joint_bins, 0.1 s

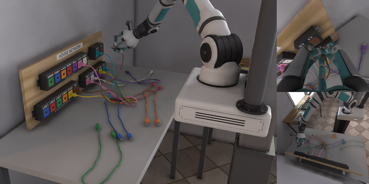R joints 51 51 81 81 38 67, 660 -494 205, 81 -3 -59, -59 2 -81, 9, tips 0 -11 142, 10 -4 142, 11 9 143, -11 8 143, -10 -4 142. Torso joints 731. Base. Camera -2 1071 707, 29 -86 -41, -94 -33 3

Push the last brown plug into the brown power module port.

125 131 126 133 126 125 9 128 128 128 128 128 128 128 128 128 128 128 128 128 128 128 128 128 128 128
